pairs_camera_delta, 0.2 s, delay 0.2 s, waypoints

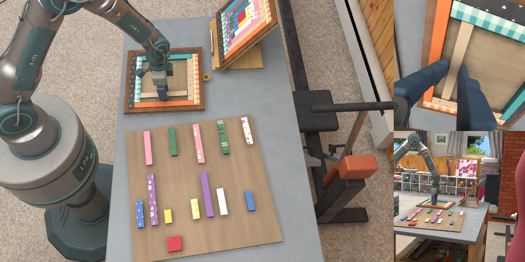R -124 -152 1386, 4 51 86, -4 -86 51, 25. Base. Camera 1163, -4 -48 -88

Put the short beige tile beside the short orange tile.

position x=+0 y=+10 z=-7 rotation rx=-1.0 ry=+0.4 rz=-0.2 | base forward=+0 left=-1 turn_left=+0.0
